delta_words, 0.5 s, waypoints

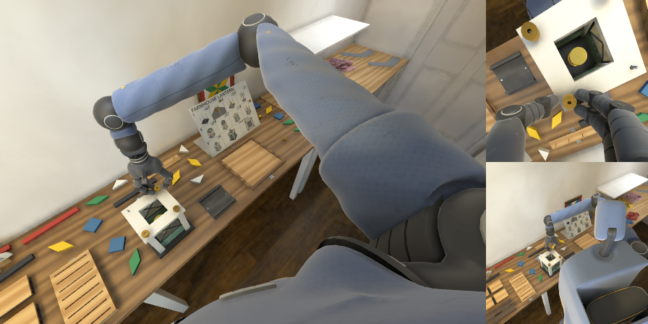R -342 692 441, 0 100 0, -96 0 -27, 27, tips 0 -26 176, 15 24 178, -15 24 178. Base. Camera 899, 0 77 64, 100 0 0

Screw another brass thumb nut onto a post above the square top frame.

R left 2 away 2 ccw 56 close 1t500500500i500499500m500500500 B500500500
